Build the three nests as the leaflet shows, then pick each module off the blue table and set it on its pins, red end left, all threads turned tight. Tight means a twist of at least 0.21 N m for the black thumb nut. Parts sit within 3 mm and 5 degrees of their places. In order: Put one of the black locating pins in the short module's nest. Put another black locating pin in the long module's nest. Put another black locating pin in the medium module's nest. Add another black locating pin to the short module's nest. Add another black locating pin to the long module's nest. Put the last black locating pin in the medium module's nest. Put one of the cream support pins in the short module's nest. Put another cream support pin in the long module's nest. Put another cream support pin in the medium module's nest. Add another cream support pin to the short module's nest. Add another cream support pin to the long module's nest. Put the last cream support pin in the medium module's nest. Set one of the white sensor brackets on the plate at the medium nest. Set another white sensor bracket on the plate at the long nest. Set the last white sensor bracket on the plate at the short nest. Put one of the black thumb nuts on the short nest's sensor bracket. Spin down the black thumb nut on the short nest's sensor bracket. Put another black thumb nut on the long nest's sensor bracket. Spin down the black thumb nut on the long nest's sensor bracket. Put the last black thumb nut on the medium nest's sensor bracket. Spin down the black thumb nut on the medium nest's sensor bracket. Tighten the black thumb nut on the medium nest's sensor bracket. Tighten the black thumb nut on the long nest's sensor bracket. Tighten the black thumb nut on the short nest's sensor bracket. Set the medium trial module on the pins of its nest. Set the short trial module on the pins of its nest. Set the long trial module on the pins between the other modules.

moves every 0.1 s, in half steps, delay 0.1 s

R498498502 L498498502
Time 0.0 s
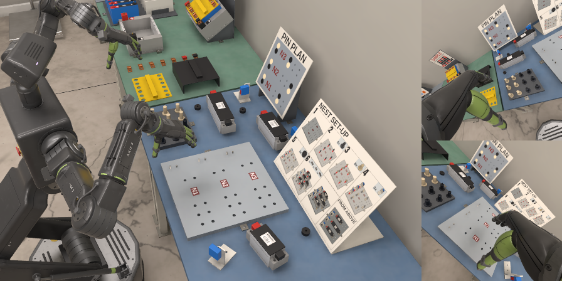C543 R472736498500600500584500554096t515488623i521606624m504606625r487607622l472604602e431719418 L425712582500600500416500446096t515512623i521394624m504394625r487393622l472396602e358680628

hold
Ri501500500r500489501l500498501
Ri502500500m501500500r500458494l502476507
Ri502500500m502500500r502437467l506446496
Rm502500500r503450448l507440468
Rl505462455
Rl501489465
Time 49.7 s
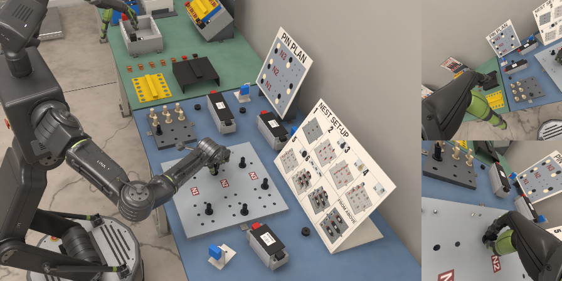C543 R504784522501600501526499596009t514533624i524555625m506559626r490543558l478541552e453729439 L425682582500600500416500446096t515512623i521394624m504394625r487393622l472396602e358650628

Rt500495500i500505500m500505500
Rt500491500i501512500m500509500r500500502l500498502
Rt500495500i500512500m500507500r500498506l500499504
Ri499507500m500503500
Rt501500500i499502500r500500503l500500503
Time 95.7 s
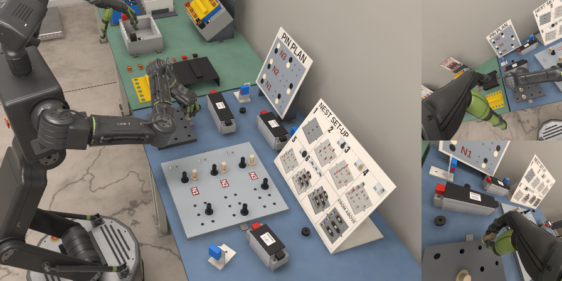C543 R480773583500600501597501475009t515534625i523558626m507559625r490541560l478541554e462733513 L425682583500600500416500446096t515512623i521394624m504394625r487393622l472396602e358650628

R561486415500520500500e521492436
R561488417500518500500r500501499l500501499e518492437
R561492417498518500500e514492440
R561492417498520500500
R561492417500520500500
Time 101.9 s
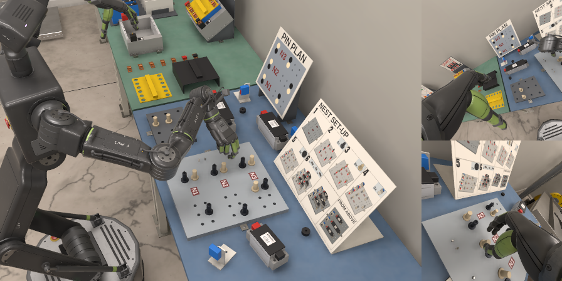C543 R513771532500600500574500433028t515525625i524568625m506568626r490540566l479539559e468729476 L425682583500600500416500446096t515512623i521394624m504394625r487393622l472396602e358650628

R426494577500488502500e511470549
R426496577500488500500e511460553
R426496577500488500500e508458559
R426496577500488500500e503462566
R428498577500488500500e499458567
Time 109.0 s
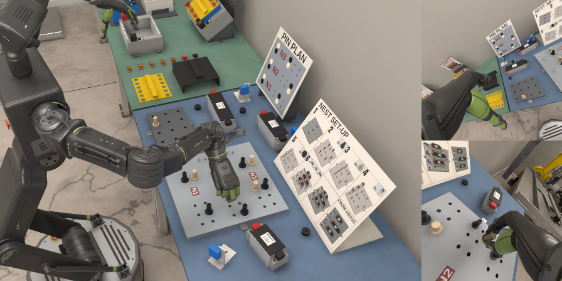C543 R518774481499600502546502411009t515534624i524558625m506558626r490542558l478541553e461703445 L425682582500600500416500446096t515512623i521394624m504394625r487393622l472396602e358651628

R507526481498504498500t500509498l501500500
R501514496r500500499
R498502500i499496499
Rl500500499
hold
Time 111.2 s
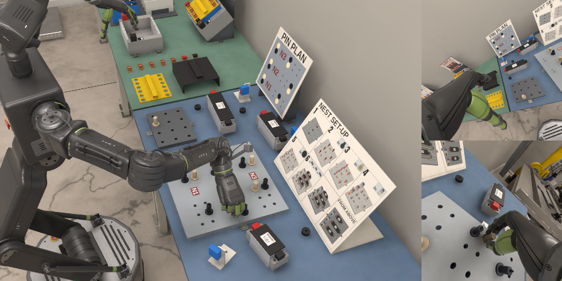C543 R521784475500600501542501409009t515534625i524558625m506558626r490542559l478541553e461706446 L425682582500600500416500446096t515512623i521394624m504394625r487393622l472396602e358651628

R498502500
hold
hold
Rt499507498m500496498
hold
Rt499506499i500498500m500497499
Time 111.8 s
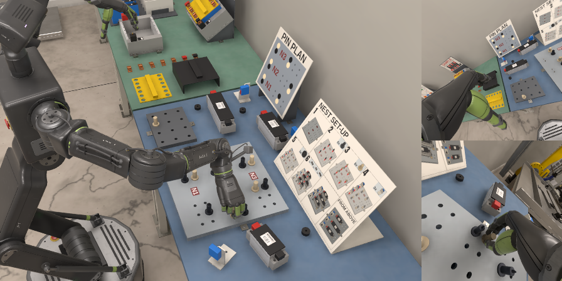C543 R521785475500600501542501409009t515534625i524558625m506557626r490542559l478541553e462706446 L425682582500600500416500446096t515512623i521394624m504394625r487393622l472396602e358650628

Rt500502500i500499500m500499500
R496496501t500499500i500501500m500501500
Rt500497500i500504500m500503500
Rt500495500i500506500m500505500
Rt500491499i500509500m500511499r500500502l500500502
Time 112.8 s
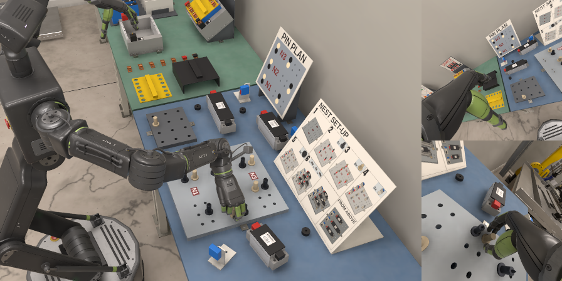C543 R521785475500600501542501409028t515525625i524568625m506568625r490542561l479539558e462706446 L425682582500600500416500446096t515512623i521394624m504394625r487393622l472396602e358650628

R486456516500492500500r500500502
R472456534500480502500r500500502
R458460558500468500500
R446464576500458500500r500499501
R439472585500452500500r500499501e500488502
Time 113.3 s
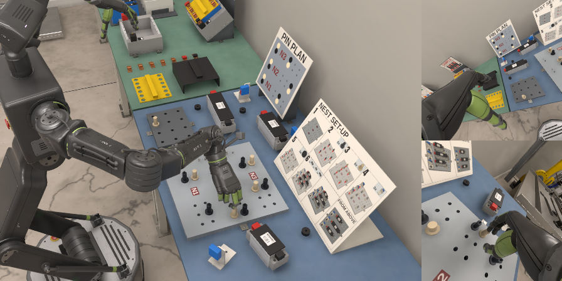C543 R516774482499600501555501416028t515525625i524568625m506569625r490542564l479539559e460703443 L425682582500600500416500446096t515512623i521394624m504394625r487393622l472396602e358650628

R437476587500452500500e503482506
R435480588500450500500r500499501
R437482587500450500500
R438484589500450500500
R437486587500452502500e517488532
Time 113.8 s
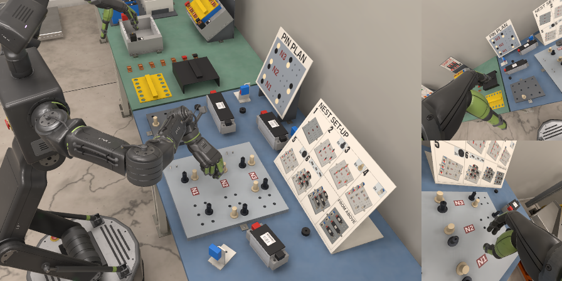C543 R500768506500600501587500450028t515525625i524568625m506568625r490540566l479539559e461700446 L425682582500600500416500446096t515512623i521394624m504394625r487393622l472396602e358651628

R436488590502450502500e517484538
R436490590502450500500
R436492590500450500500
R438492589500450500500
R436494590500450500500e518488556
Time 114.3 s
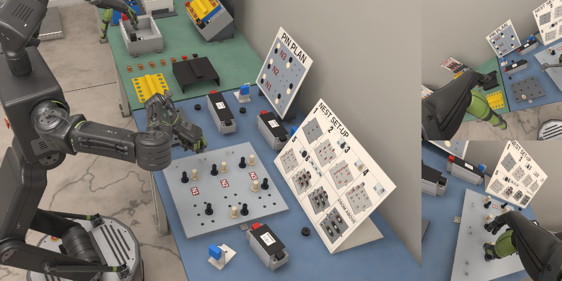C543 R483766530499600500600501495028t515525625i524568625m506568625r490540566l479539559e466697457 L425682583500600500416500446096t515512623i521394624m504394625r487393622l472396602e358650628

R437496587500450500500e515486563
R437498587500450500500e513492565
R437500587502452500500e510496569
R436504590502450500500e508500570
R438506589500450500500e506504570
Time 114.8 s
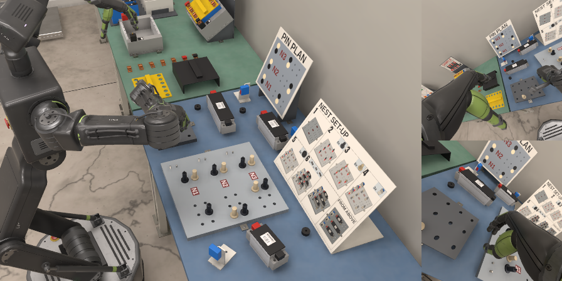C543 R466765555499600500591500542028t515525625i524568625m506568625r490540566l479539559e470695475 L425682582500600500416500446096t515512623i521394624m504394625r487393622l472396602e358650628

R439510587500452500500e502506572
R439518585502452500500e498510573
R441528581502454500500e497518567
R446538576502456500500e493526568
R461550554500468500500
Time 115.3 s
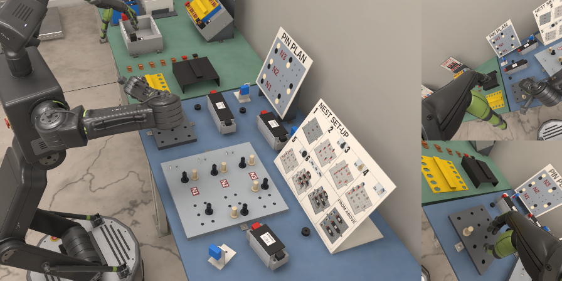C543 R449770579499600500562500578028t515525625i524568625m506568625r490540566l479539559e471697495 L425682583500600500416500446096t515512623i521394624m504394625r487393622l472396602e358650628

R478558529500482500500
R491554511502492500500
R498542502
R500520498
hold
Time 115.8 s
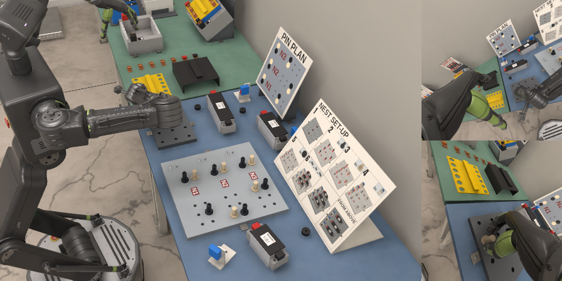C543 R443784587499600500548500588028t515525625i524568625m506569625r490540566l479539559e469706504 L425682583500600500416500446096t515512623i521394624m504394625r487393622l472396602e358650628

R500498498
hold
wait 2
R500498498
R501500496
hold
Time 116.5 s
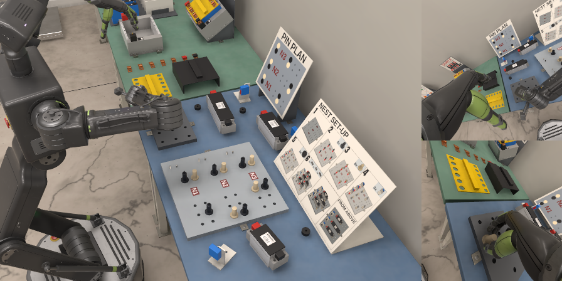C543 R443785587499600501548500588028t515525625i524568625m506569625r490540566l479539559e470707504 L425682583500600500416500446096t515512623i521394624m504394625r487393622l472396602e358650628

hold
hold
R496494499
R496492499
R498494498502500500500
hold
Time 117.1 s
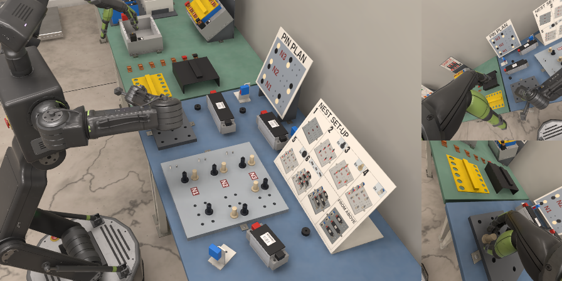C543 R443784587499600501548500588028t515525625i524568625m506569625r490540566l479539559e470707504 L425682583500600500416500446096t515512623i521394624m504394625r487393622l472396602e358650628

hold
hold
R498498500t500507499i500495500m500496500
hold
Rt500506500i500495500m500496500
R498498498t500503500i500495500m500496500
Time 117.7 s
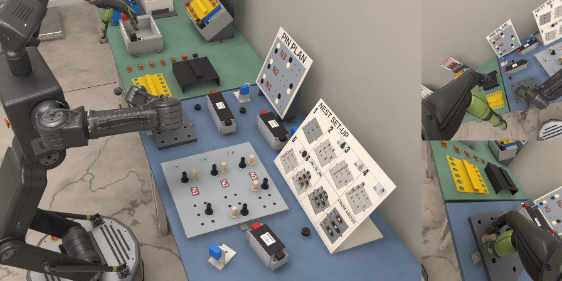C543 R443784587499600501548499588019t515531624i524564625m506565625r490540566l479539559e470707503 L425682583500600500416500446096t515512623i521394624m504394625r487393622l472396602e358650628

Rt500503500i500495500m500496500
Rt500504500i500495500m500496500
Rt500504500i500494500m500495500
Rt500499500i500494500m500498500
Rt500502499i500499499
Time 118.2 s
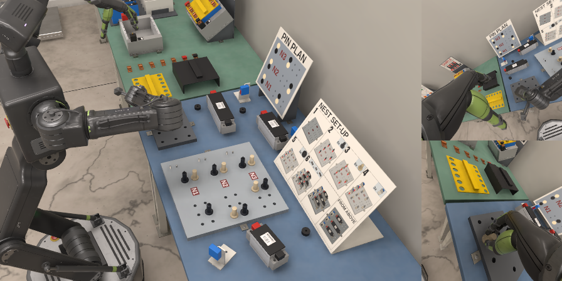C543 R443784587499600501548499588010t515534625i524557626m506560626r490540566l479539559e470707503 L425682583500600500416500446096t515512623i521394624m504394625r487393622l472396602e358650628

Rt501508498i499499499m500498499r500500499l500500499
Rt501508498i499500499r500500497l500500497
hold
R498488498t500505499i499497499r500500497l501500497e500488502
R498470498r500500497l500501498e498472502
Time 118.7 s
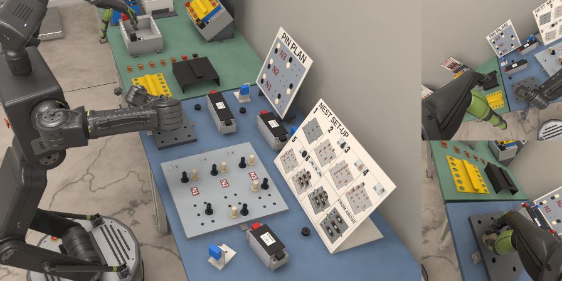C543 R443784587499600501548499588009t515535624i524557625m506560626r490540563l479539557e470707503 L425682583500600500416500446096t515512623i521394624m504394625r487393622l472396602e358650628

R503452492500498500500r500501498
R509438477500496500500
R517434451500492500500
R530442425500486500500
R538456408500482500500e499460377
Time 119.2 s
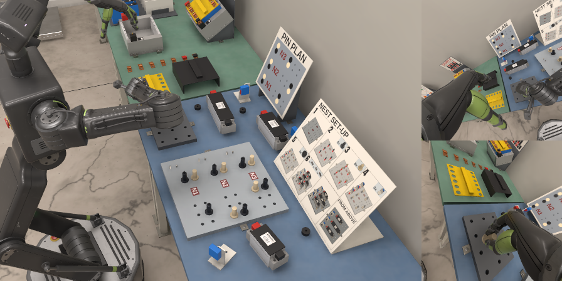C543 R446770579500600501544499590009t515535625i523557625m506560626r490541561l478540555e471697495 L425682583500600500416500446096t515512623i521394624m504394625r487393622l472396602e358650628

R541468401498482500500t501506498m500496498r500501498l500500499
R541476399498482500500t501507498
R542482397500482502500l500501498
R543486399500480502500r499501498
R541490401498480500500e451526380
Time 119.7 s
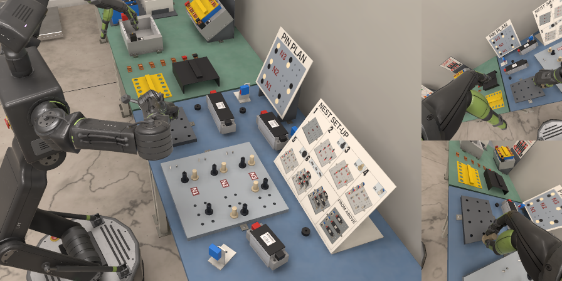C543 R458763552499600502528499596008t515535624i523557625m506560625r490542559l478541553e466692459 L425682582500600500416500446096t515512623i521394624m504394625r487393622l472396602e358650628

R541494399498480500500e442536389
R543498399500480500500e438544404
R541500401500480500500e438546418
R542502397498480498500
R541506399498480498500
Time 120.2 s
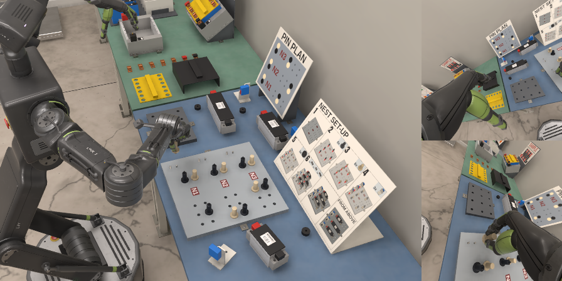C543 R471762524499600502510498599008t515535624i523557625m506560625r490543558l478541553e450701430 L425682582500600500416500446096t515512623i521394624m504394625r487393622l472396602e358650628

R541508401498480500500
R543512399498478500500
R541516399498478500500
R541518401500480498500
R541524401500482498500
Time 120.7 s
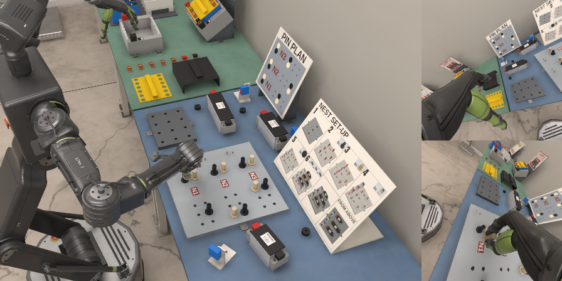C543 R483766496499600502491498600008t515535624i523557625m506560625r490543558l478541553e437708419 L425682582500600500416500446096t515512623i521394624m504394625r487393622l472396602e358650628

R538532410498482498500
R531542421498484500500
R522544442498488500500t500506498i500498499
R512540472498494498500t500505499m500497499r500500501
R503528490r500499501
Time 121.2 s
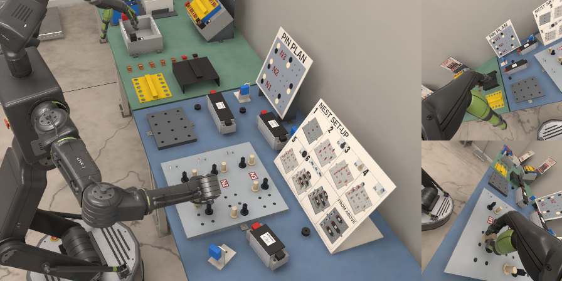C543 R492777476499600502478498598008t515535624i524557625m506560625r490543558l478541553e437708419 L425682582500600500416500446096t515512623i521394624m504394625r487393622l472396602e358650628

R498510498l501499501
Ri500499500r500499501
hold
hold
hold
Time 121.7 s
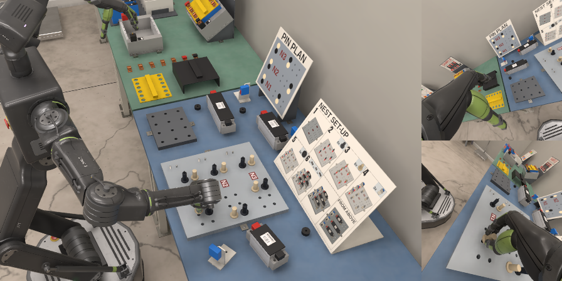C543 R492779475500600501478499597009t515535625i524557626m507560625r490541559l479540554e438708420 L425682582500600500416500446096t515512623i521394624m504394625r487393622l472396602e358650628

hold
R496496503
Ri499498499
Rt500506498
Rr500501500
Rm499496498
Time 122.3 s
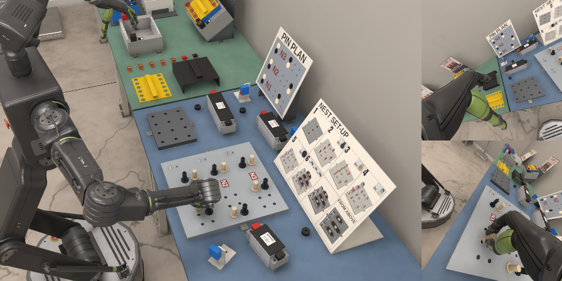C543 R492779475500600501478499597008t515535625i524557625m507560625r490541559l478540554e438708420 L425682582500600500416500446096t515512623i521394624m504394625r487393622l472396602e358650628

hold
R500496498
R499496494
R497498496
R498502498r500500499
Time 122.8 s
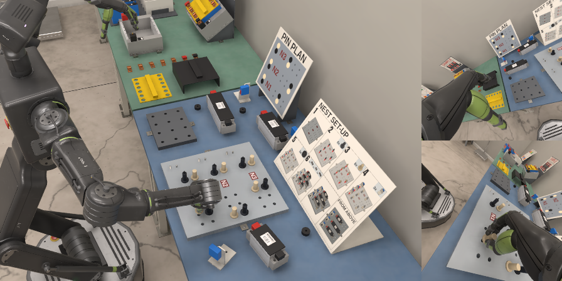C543 R492779475500600501478499597008t515535624i524557625m506560625r490542559l479540554e438708420 L425682582500600500416500446096t515512623i521394624m504394625r487393622l472396602e358650628

R498504500l500501499
R496506501
R496510501t500506498
R498512500
R498510500
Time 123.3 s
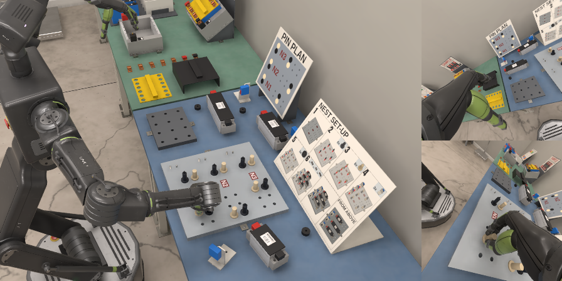C543 R492782474499600501478499597008t515535624i524557625m506560625r490542558l478541553e438708420 L425682582500600500416500446096t515512623i521394624m504394625r487393622l472396602e358650628

R498510500
R498508500r500500499
hold
R498500502
hold
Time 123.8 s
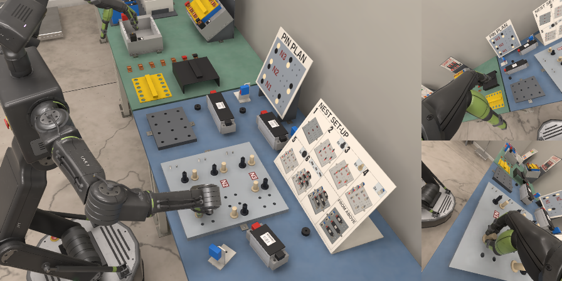C543 R492784474499600501478498597008t515535624i524557625m506560625r490542558l478541553e439708421 L425682582500600500416500446096t515512623i521394624m504394625r487393622l472396602e358650628

hold
Rt499505499m500497499
R498498500t500502500i500499500m500499500
Rt500499500i500501500m500501500
Rt500497500i500503500m500503500
Rt500495500i500505500m500505500
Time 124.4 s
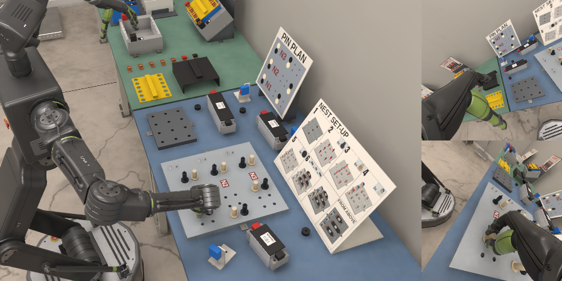C543 R492784474499600501478498597010t515534625i524557625m506561625r490542558l478541553e439708421 L425682582500600500416500446096t515512623i521394624m504394625r487393622l472396602e358650628

Rt500492500i500511500m500508500r500500502l501498502
R498496500i500508500m500505500l500499504
Rr500499506
R496494503t500495500i500505500m501504500l500500503
R496482503t500492500i500508500m501508500r500499504
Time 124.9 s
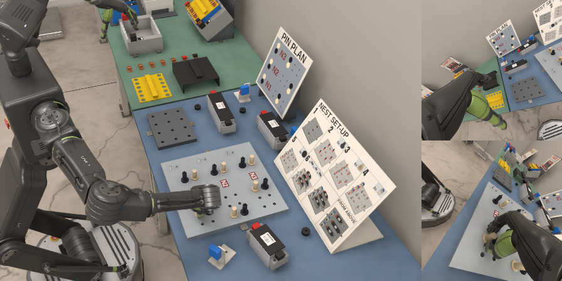C543 R492784474499600501478499597027t515526624i524568625m506568625r490541561l478540556e439708421 L425682582500600500416500446096t515512623i521394624m504394625r487393622l472396602e358650628

R498468498r500500502l500500502
R503460490500506500500r500500502l501500502
R507458475500516500500t500498500
R514460454500530500500
R519464435500542500500l500499501
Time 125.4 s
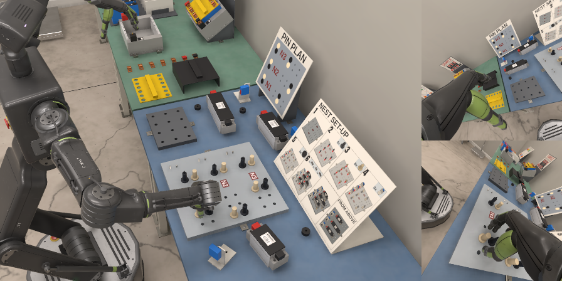C543 R493777472500600501483499599042t515518624i524576625m507576625r490541566l479540559e436708418 L425682583500600500416500446096t515512623i521394624m504394625r487393622l472396602e358650628

R523470420498548500500
R527474416498552500500e461516481
R529478415498554502500
R528480413500554502500
R526484422498550500500
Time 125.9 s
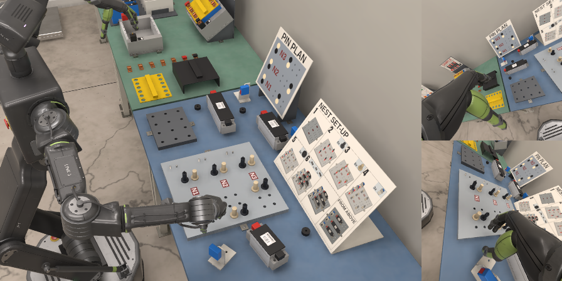C543 R501769450499600501529500596043t515518624i524576625m507576625r490541566l478539560e425711413 L425682582500600500416500446096t515512623i521394624m504394625r487393622l472396602e358650628

R523486430498544500500
R517488449498532500500
R509492466498522498500
R504496485
R499498496500502500500
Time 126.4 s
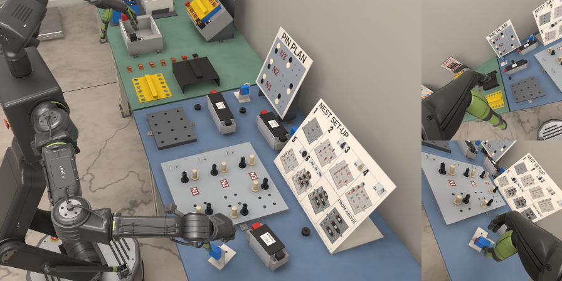C543 R507766433499600500561500579043t515518624i524576625m507576625r490541566l478539560e421711411 L425682582500600500416500446096t515512623i521394624m504394625r487393622l472396602e358650628

R498498502500500500500
hold
hold
R496508503
R496520501
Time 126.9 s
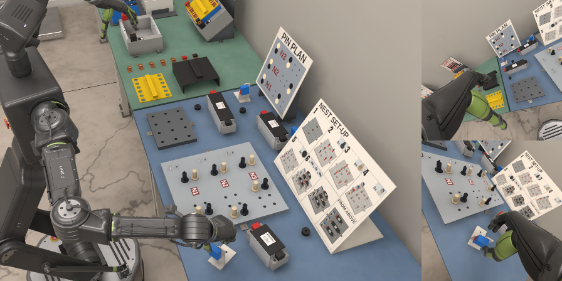C543 R507766433499600500562500578043t515518624i524576625m507576625r490541566l478539560e420711411 L425682582500600500416500446096t515512623i521394624m504394625r487393622l472396602e358650628

R496532501
R498540500
R498536500
R496524503
R496510503
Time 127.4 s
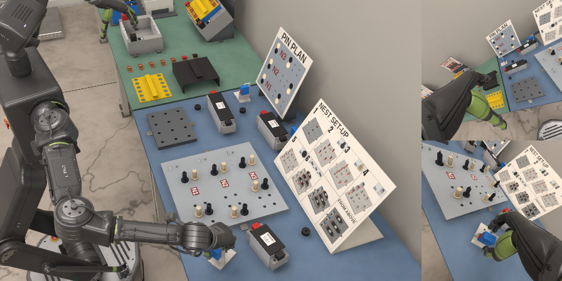C543 R507776433499600500562500578043t515518624i524576625m507576625r490541566l478539560e422712411 L425682582500600500416500446096t515512623i521394624m504394625r487393622l472396602e358650628

hold
hold
hold
Rt500505500i500495500m500495500
R498498502
Rt500505500i500495500m500495500
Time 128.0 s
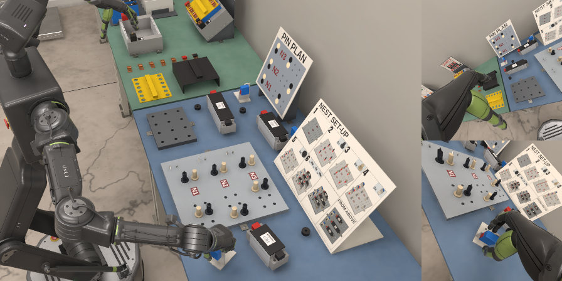C543 R507777433499600500562500578038t515520624i524573625m507573625r490541566l478539560e422712411 L425682582500600500416500446096t515512623i521394624m504394625r487393622l472396602e358650628

Rt500504500i500495500m500495500
Rt500504500i500495500m500495500
Rt500504500i500495500m500495500
Rt500504500i500495500m500495500
Rt500505500i500495500m500495500
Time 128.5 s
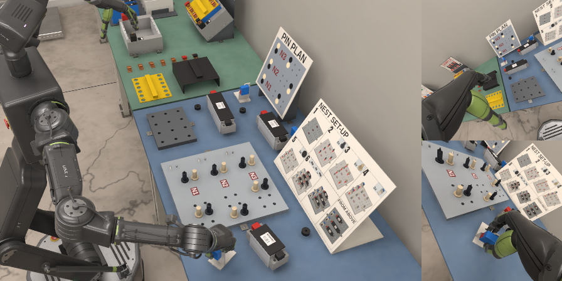C543 R507777433499600500562500578024t515527625i524565625m507566625r490541566l478539560e422712411 L425682582500600500416500446096t515512623i521394624m504394625r487393622l472396602e358650628

Rt500505500i500495500m500495500
Rt500501500i500499500m500499500
Rt500507498i499497499m499497499r500500499l501500499
R498498500t501514495i499494497m499495497r500500497l501500497
Rt501518494i498492497m499492496
Rt501516495r500500497l501500497
R498486502t502516495i499491498m500492497r500500497l501500497
